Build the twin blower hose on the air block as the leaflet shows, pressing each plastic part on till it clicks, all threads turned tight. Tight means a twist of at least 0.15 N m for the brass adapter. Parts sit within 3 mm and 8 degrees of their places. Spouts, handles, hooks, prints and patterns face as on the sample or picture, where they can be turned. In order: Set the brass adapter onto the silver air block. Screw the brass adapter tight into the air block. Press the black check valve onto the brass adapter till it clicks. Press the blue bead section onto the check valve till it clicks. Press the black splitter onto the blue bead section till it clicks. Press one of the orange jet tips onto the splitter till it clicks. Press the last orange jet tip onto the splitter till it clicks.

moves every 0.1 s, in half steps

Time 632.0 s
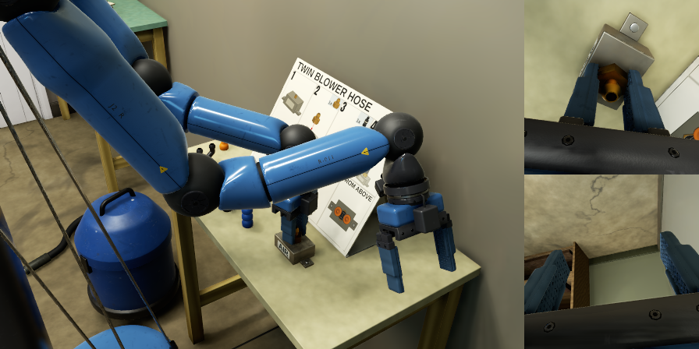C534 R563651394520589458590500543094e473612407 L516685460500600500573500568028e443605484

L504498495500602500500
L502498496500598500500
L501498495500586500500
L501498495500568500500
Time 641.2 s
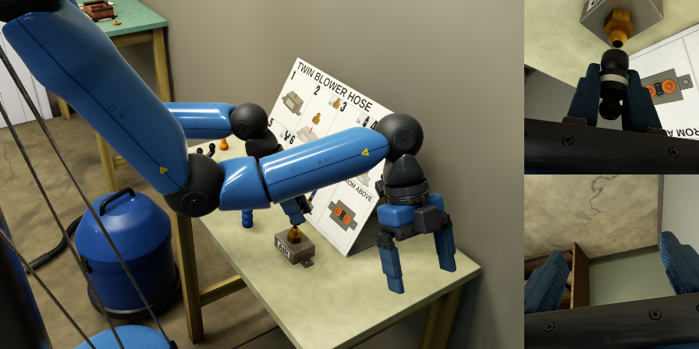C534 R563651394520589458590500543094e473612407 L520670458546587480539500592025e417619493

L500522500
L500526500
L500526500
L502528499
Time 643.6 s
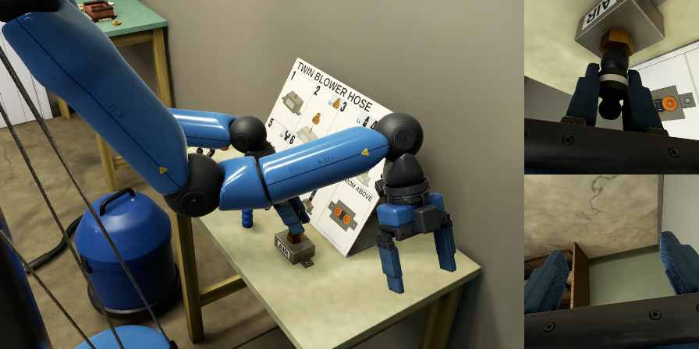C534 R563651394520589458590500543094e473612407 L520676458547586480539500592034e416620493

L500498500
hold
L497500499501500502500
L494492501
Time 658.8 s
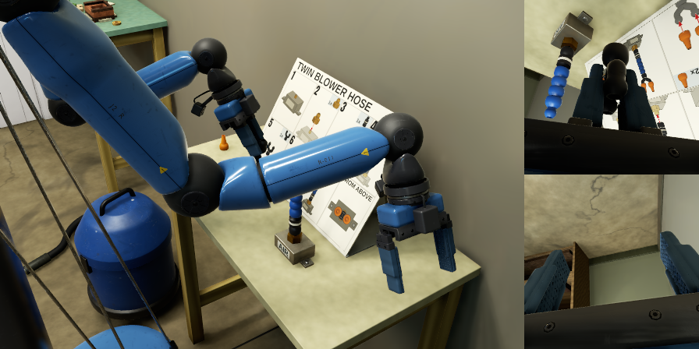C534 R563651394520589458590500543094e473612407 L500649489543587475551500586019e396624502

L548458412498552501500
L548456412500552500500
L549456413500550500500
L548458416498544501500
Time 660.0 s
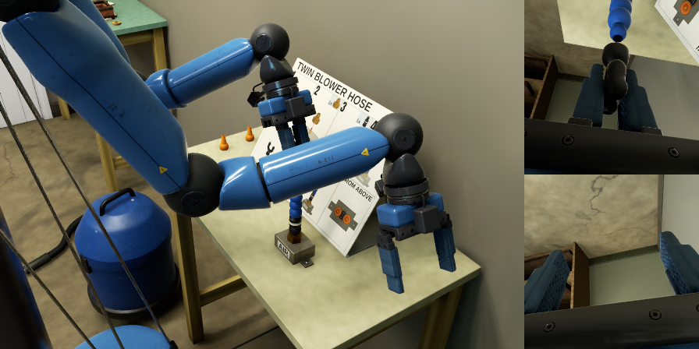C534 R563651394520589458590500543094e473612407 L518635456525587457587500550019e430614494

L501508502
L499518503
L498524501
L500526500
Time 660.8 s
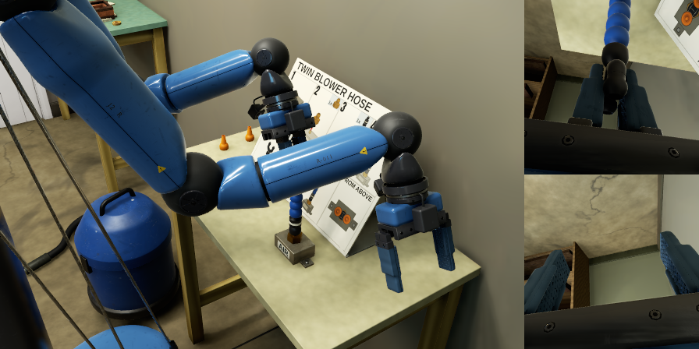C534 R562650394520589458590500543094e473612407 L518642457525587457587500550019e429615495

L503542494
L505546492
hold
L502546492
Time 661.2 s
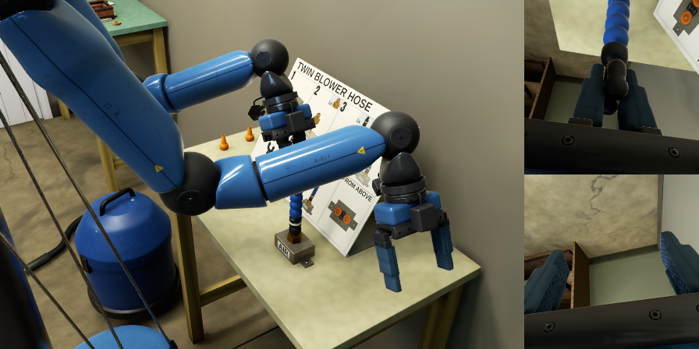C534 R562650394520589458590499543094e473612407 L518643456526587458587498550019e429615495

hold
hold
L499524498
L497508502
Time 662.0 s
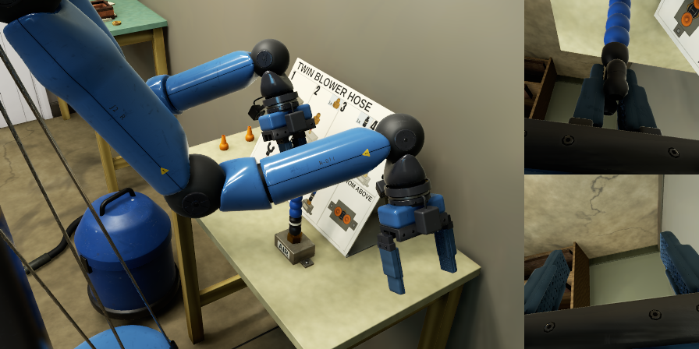C534 R563651393520589458590500543094e473612407 L518643456525587457587500550018e428615495

hold
hold
L498494501500500500520
hold
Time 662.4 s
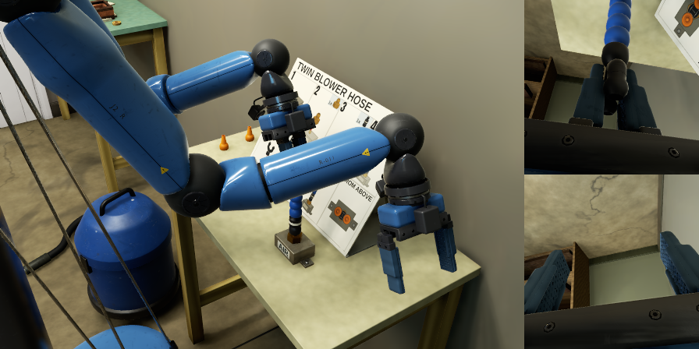C534 R563651394520589458590500543094e473612407 L518643456525587457586500550018e428615495

hold
hold
hold
L498502501
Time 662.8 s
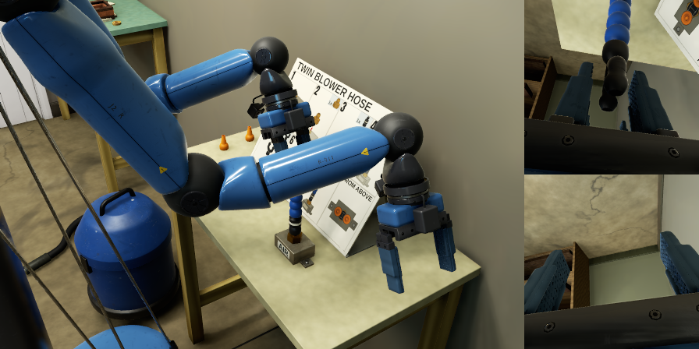C534 R563651394520589458590500543094e473612407 L518642457525587457586500550038e428615495

L498504504
L488502519
L477502539500498500500
L466508564500486500500
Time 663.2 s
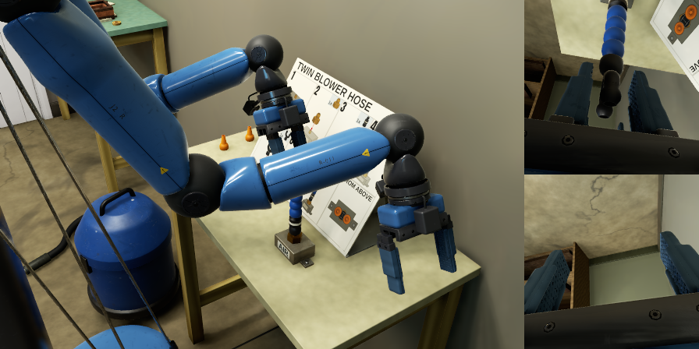C534 R563651394520589458590500543094e473612407 L515642463526587458585500552038e425617497

L457516585498470501506
L456522595498450501500
L458528599500436500500
L458532599501430497500
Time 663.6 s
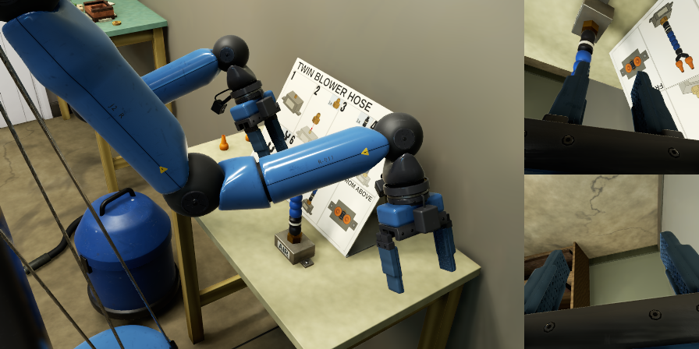C534 R563651394520589458590500543094e473612407 L505648484541586470558500581044e408622501

L458534599501426497500
L458534599500426500500
L458534601500426500500
L456534602502426499500
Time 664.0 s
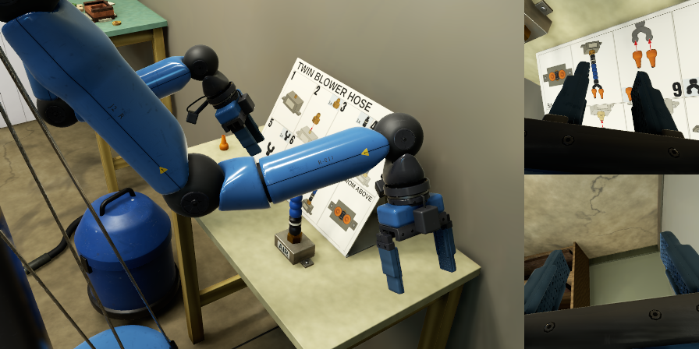C534 R563651394520589458590500543094e473612407 L496655506551586497506501600044e391624502

L456534602502426499500
L453532602502426499500
L451532603502426499500
L450534601502426499500
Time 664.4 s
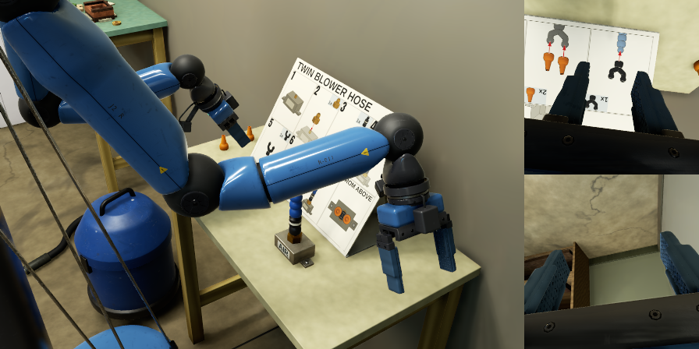C534 R563651394520589458590500543094e473612407 L485662529546585525452500588044e381624500

L449534602502426499500
L448534600502426499500
L448534598503430501500
L452534593503444501500
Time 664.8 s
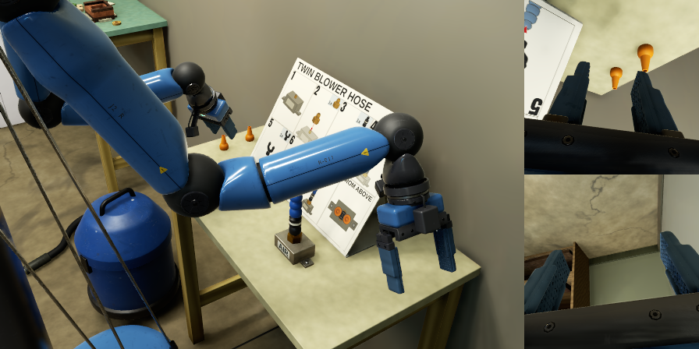C534 R563651394520589458590500543094e473612407 L474670551527585545414500551044e382624499

L458534587500460500500
L473534565500478500500
L491530540
L499518519
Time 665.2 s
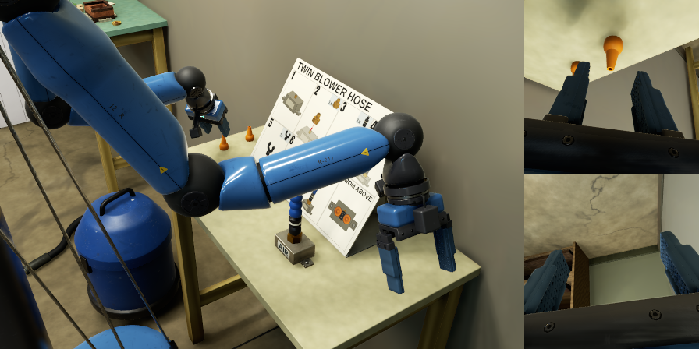C534 R563651394520589458590500543094e473612407 L469677563521585549408501539044e385624499

L500504504501500502500
hold
hold
L504504511
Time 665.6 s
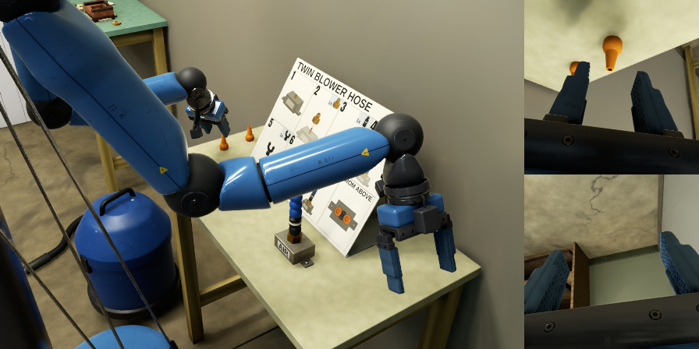C534 R563651394520589458590500543094e473612407 L469677563520585549408500539044e386624500

L509510520
L511518523
L510524522
L509530520
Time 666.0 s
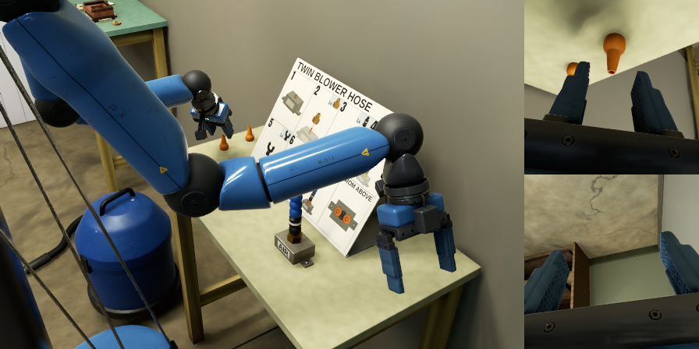C534 R563651394520589458590500543094e473612407 L472681568520585549408500539044e389624501

L509532520
L506530518
L505522513
hold
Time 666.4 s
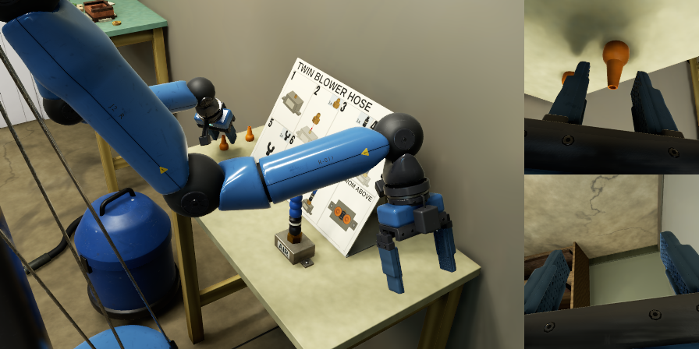C534 R563651394520589458590500543094e473612407 L473687572520585549408500539044e393624504

L500502500
L497500499500500500460
L498500501500500500460
L500500500500500500460
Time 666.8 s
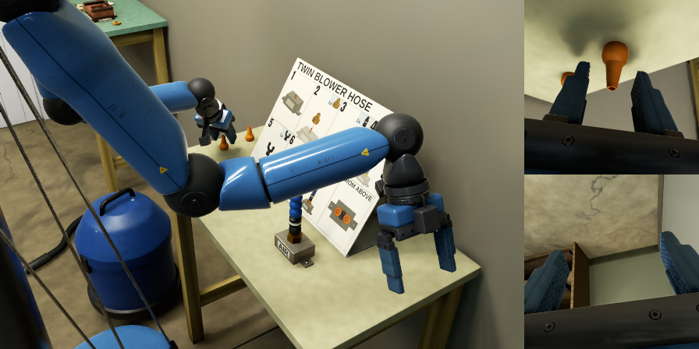C534 R563651394520589458590500543094e473612407 L473687572520585549408500539039e393624504

hold
L500500500500500500469
hold
hold
hold
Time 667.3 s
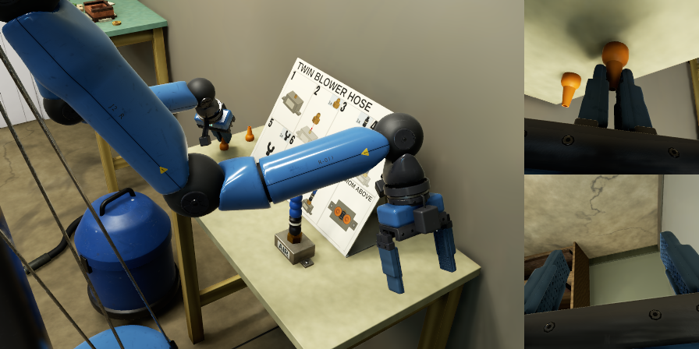C534 R563651394520589458590500543094e473612407 L473687572520585549408500539012e393624504

hold
hold
L499478494
L497458483500504500500
L508446463500518500500
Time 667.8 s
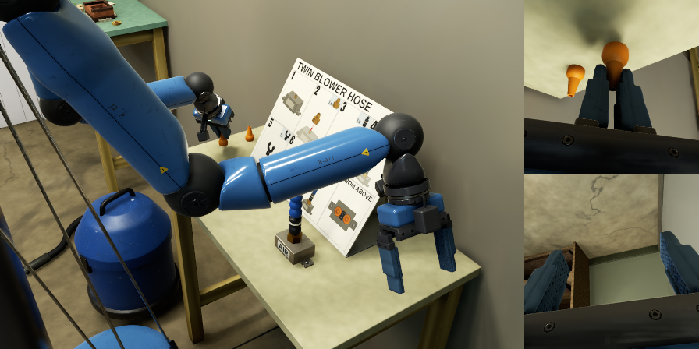C534 R563651394520589458590500543094e473612407 L473682569522585548409500542012e392624503

L519440442502534499500
L530442424500550500500
L538446415500562500500
L542450410499568498500
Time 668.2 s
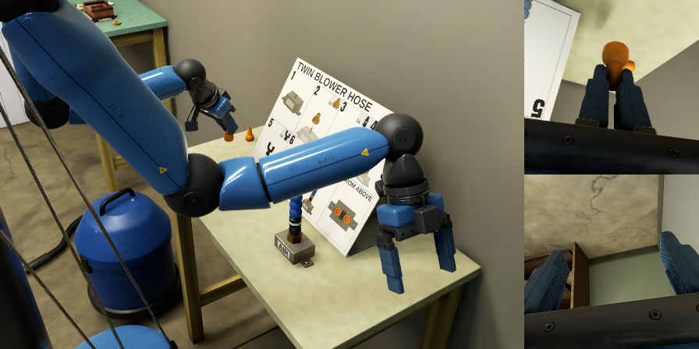C534 R563651394520589458590500543094e473612407 L479670555537585539428499569012e385624499

L540452407497570499500
L540450407498570501500
L540452407500568500500
L540452407499568498500
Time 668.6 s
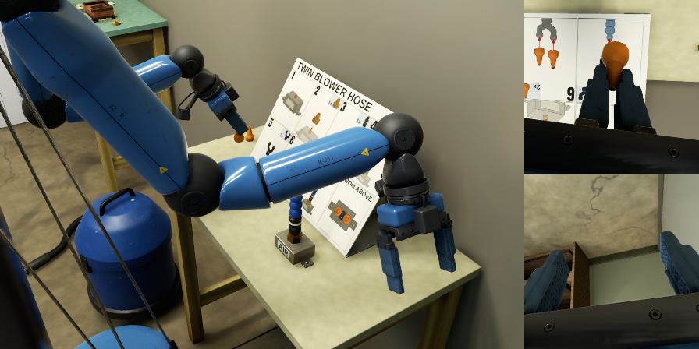C534 R563651394520589458590500543094e473612407 L489658532552585512478500597012e384624499

L539450405499570498500
L540448407500570500500
L539448408498566501500
L538446410498552501500
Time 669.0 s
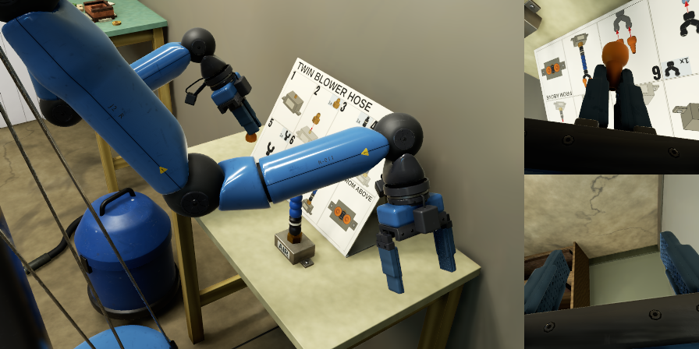C534 R563651394520589458590500543094e473612407 L497647511551585486527500596012e392624502

L538446415498536501500
L539444417500520500500
L540444418
L540446418
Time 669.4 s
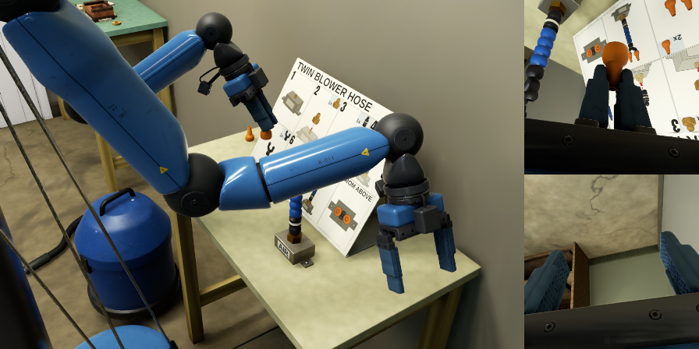C534 R563651394520589458590500543094e473612407 L504636495549585480538499592012e405623502

L539448421
L540450418
L538456415
L538464410
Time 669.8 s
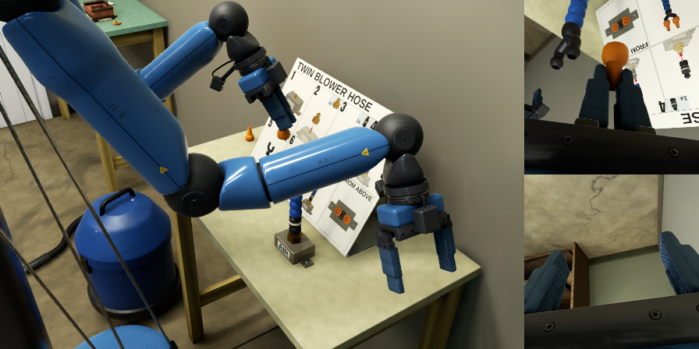C534 R563651394520589458590500543094e473612407 L514625474549585480538500592012e418619498

L537472409
L533482414
L528492421
L519504445
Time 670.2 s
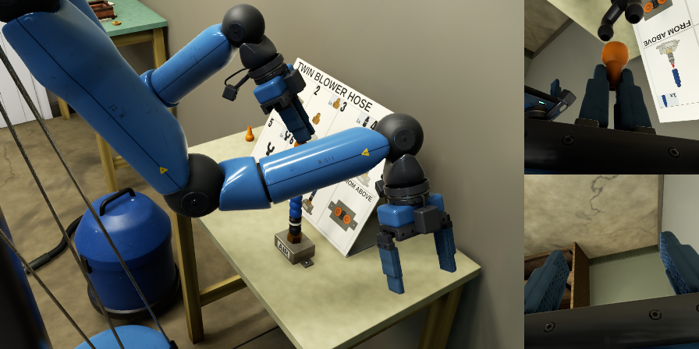C534 R563651394520589458590500543094e473612407 L521622456549585480538500592012e428615490

L509510472
L503508489
hold
hold
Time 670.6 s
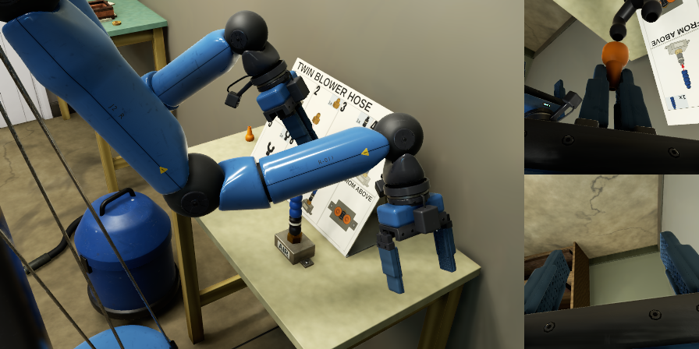C534 R563651394520589458590500543094e473612407 L522623454549585480538500592012e428614488

hold
L500506500
L498514501
L498522501
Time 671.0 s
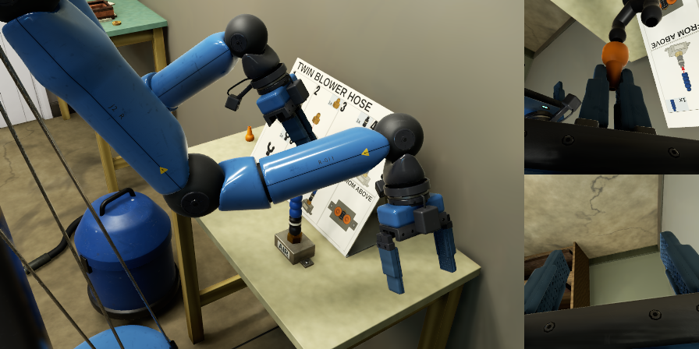C534 R563651394520589458590500543094e473612407 L522625454549585480538500592012e427615489

L498526501
L500528500
L502528499
L503524501
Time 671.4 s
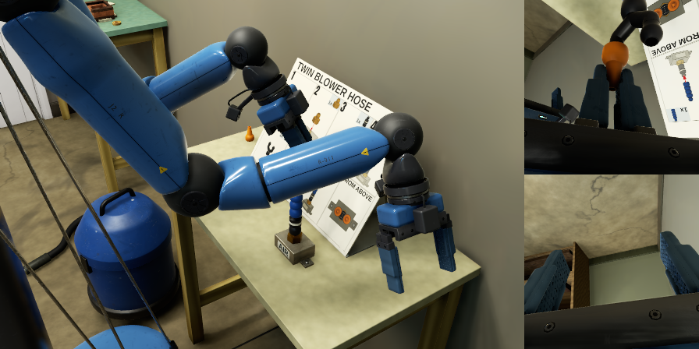C534 R563651394520589458590500543094e473612407 L522630454549584480538500592012e425616489

L503528501
L505536501
L505540501
L504540502500500504500
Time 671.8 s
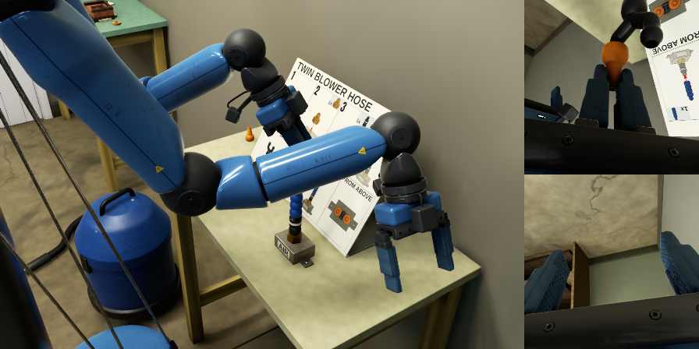C534 R562650394520589458590499543094e473612407 L522630454551583479538500592012e425616489

hold
L504540502
hold
L504536502
L501524502
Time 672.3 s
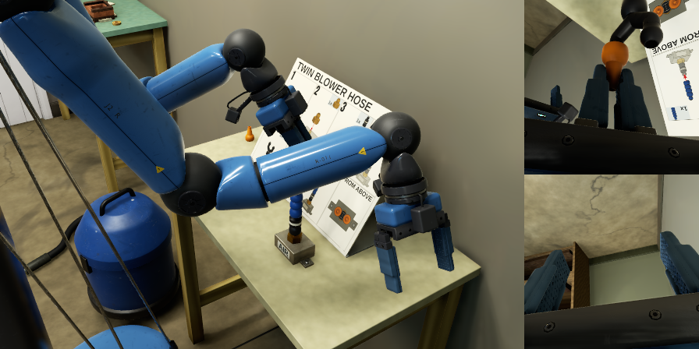C534 R562650394520589458590499543094e473612407 L522630454551583479538500592013e425616490

L498508501
L498502501
L500496500
hold
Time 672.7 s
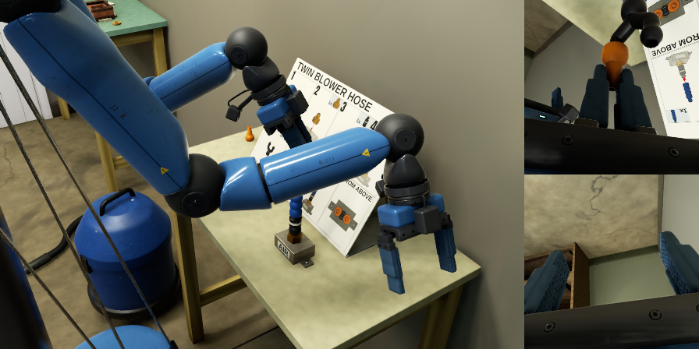C534 R563651394520589458590500543094e473612407 L522630454549585479538500592012e425616489

hold
hold
hold
L500496500500500500523
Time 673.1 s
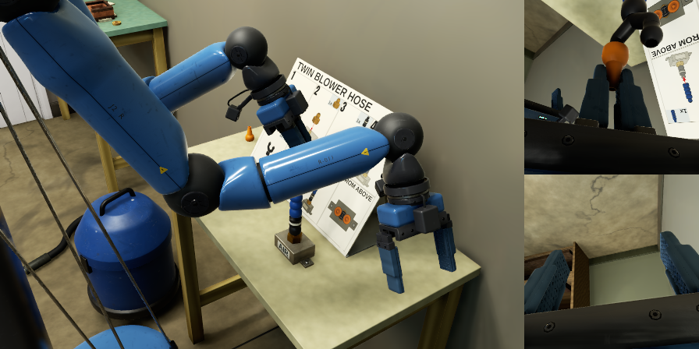C534 R563651394520589458590500543094e473612407 L522630454549585479538500592012e425616489

hold
hold
hold
hold
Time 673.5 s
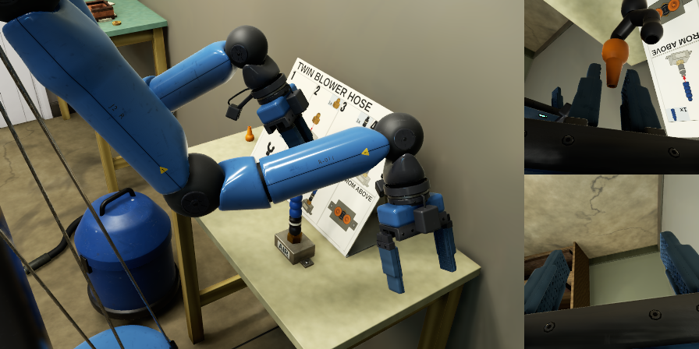C534 R563651394520589458590500543094e473612407 L522630454549585479538501592024e425616489

hold
L497500502
L480492509
L462486518
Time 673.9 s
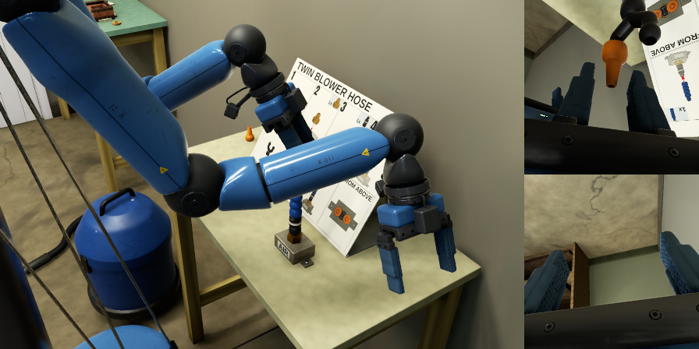C534 R563651394520589458590500543094e473612407 L520629455549585479538500592035e424616490

L449492539500498500500
L447502559500492500509
L454516580500484500500
L465530595500478500500
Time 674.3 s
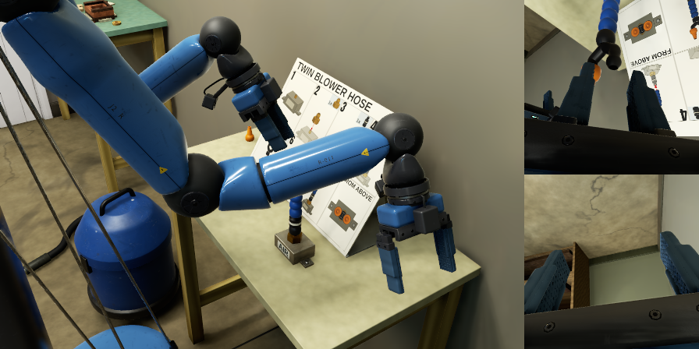C534 R563651394520589458590500543094e473612407 L509629467551584482532500595035e413621495

L471538601500474500500
L475540600502472499500
L478542601502472499500
L478540601500470500500
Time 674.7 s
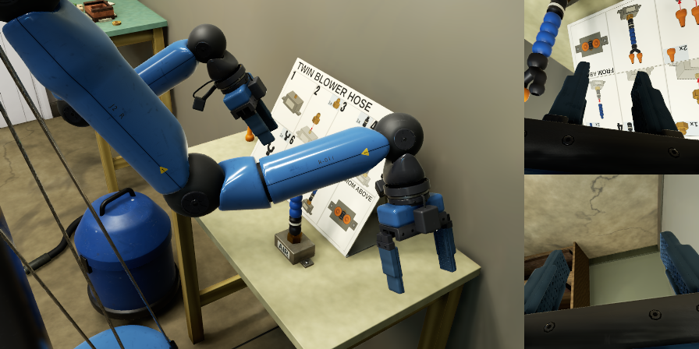C534 R563651394520589458590500543094e473612407 L504638490553584493513500599044e401623501

L476540602500470500500
L475540600502472499500
L475542600502470499500
L476542602501470497500
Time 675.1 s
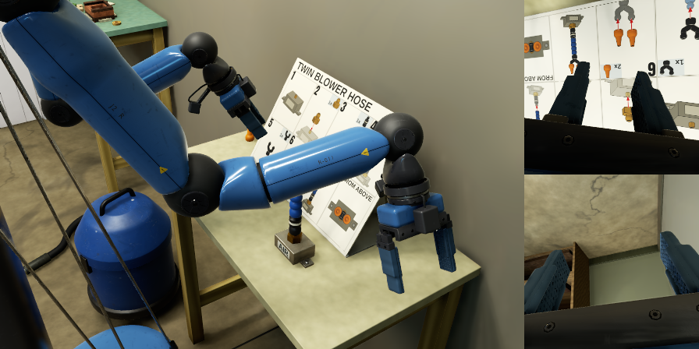C534 R563651394520589458590500543094e473612407 L499647512554584505490501600044e392624502

L476542602502472499500
L475540600502472499500
L477540599502470499500
L475540600502470499500
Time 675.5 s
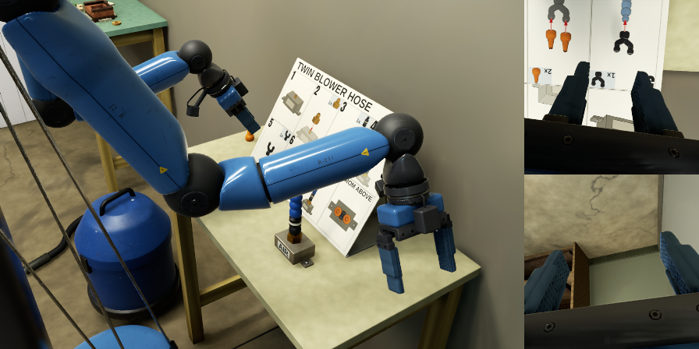C534 R563651394520589458590500543094e473612407 L494655532553583515472501596044e388624501

L475540600502470499500
L475542600500472500500
L476542602500472500500
L476540602502474499500
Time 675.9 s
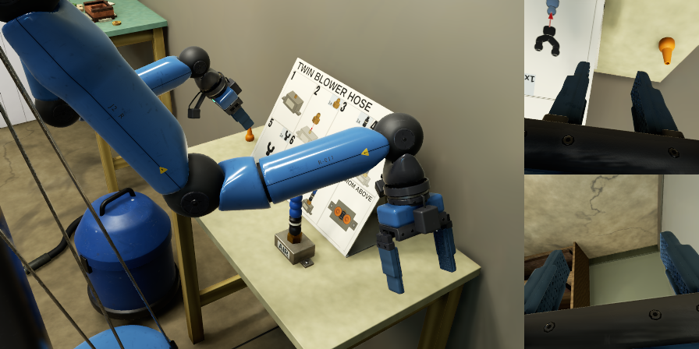C534 R563651394520589458590500543094e473612407 L489664554549583526451501587044e390624502

L479540598502480499500
L483540589502486499500
L494536564
L503530537501498502500
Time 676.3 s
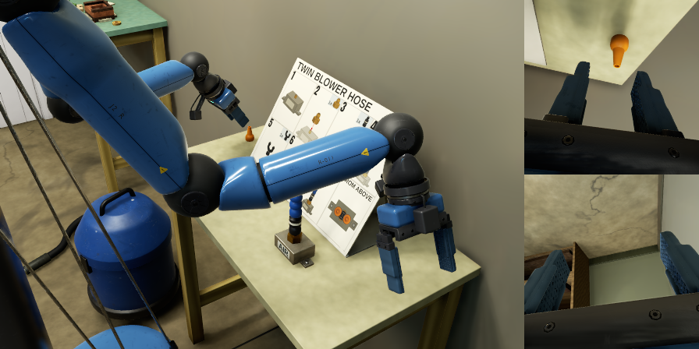C534 R563651394520589458590500543094e473612407 L484675575545583533440501580044e395624506

L506516518
hold
hold
L501500497
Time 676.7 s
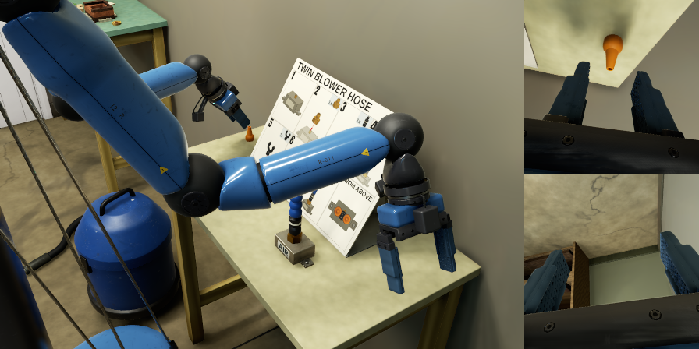C534 R563651394520589458590500543094e473612407 L485677578545583533440500580044e397624507

L502500499
L509504507
L518510510
L521518513
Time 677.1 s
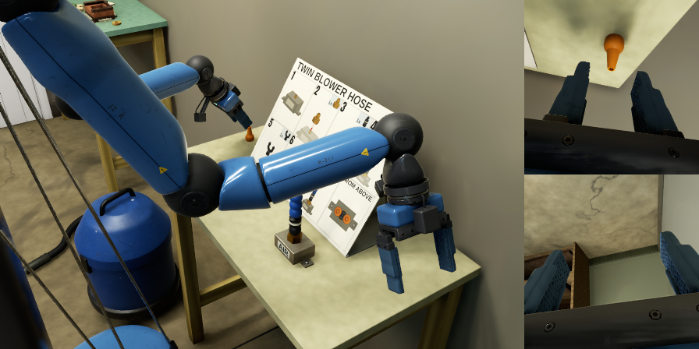C534 R563651394520589458590500543094e473612407 L487678579545583533440500580044e399623509

L520524514
L518530515
L518532515502498499500
L514528512
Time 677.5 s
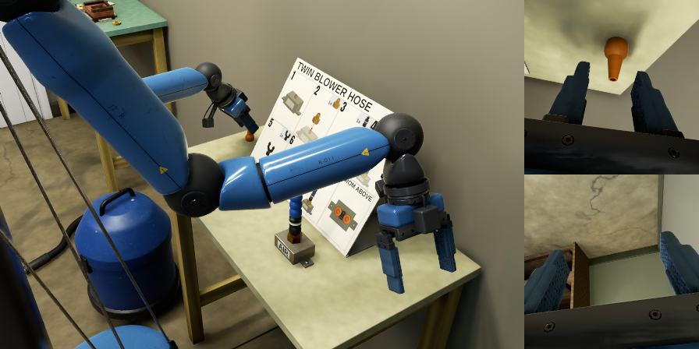C534 R563651394520589458590500543094e473612407 L492684582545583534439500580044e404622513

L511520510500500500500
L505510504
hold
hold
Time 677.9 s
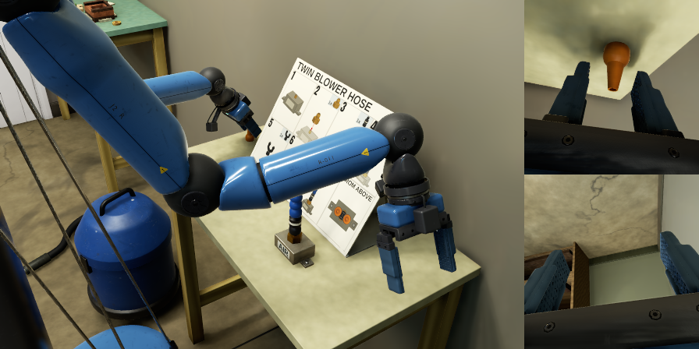C534 R563651394520589458590500543094e473612407 L493687583545583534439500580044e406622514

L500498500500500500460
L500500500500500500460
L500500500500500500460
L500500500
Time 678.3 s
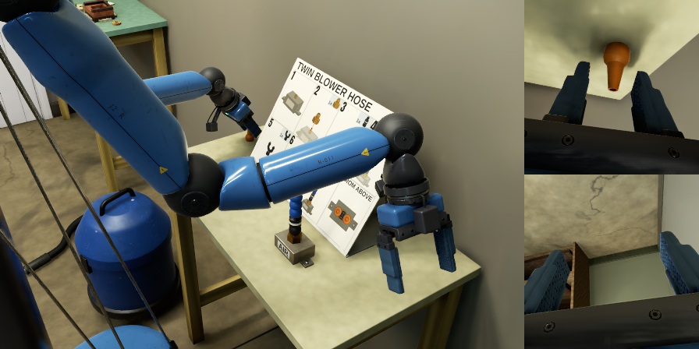C534 R563651394520589458590500543094e473612407 L493687583545583534439500580039e406622514

hold
L500500500500500500468
hold
hold
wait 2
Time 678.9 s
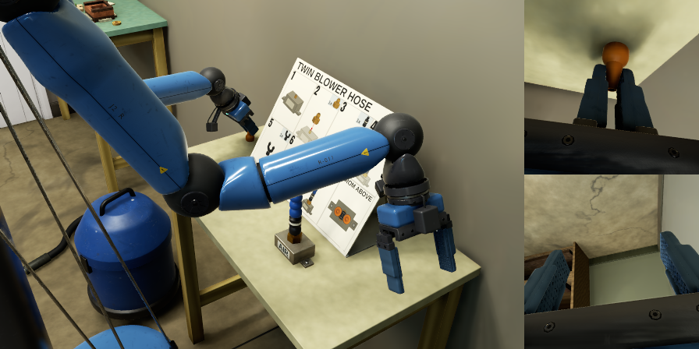C534 R563651394520589458590500543094e473612407 L493687583545583534439500580014e406622514

L494478494
L489454485500506500500
L491440461500522500500
L495434433500540500500
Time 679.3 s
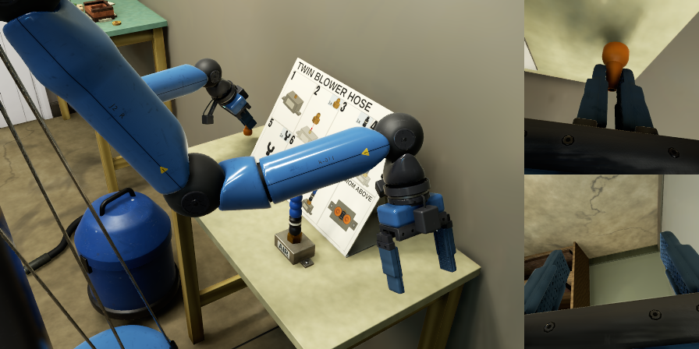C534 R563651394520589458590500543094e473612407 L492679579547583531445500584014e402623511

L501436411500558500500
L503440398500570500500
L507444394499574498500
L508446391497576499500
